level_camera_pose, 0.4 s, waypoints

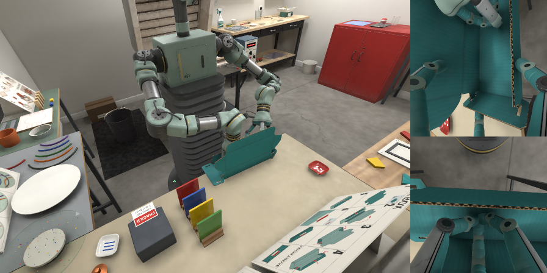R 82 673 631, 1 100 -1, 100 -1 0, 0, tips 0 -6 145, 5 2 145, -5 2 145. L 213 619 698, -19 67 -72, -77 36 54, 121, tips 0 72 146, 56 -33 148, -59 -33 147. Base. Camera 1549, -4 63 78, 100 7 0
R520668408501600499600499500000t500500500i500500500m500500500 L553655424481567428423536554121t500500500i500500500m500500500 B500500500

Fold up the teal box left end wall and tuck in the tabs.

R519672409500600500600500500037t500524484i468483472m532482471 L550655422481567428423536553111t500493501i496502500m505502501 B500501500
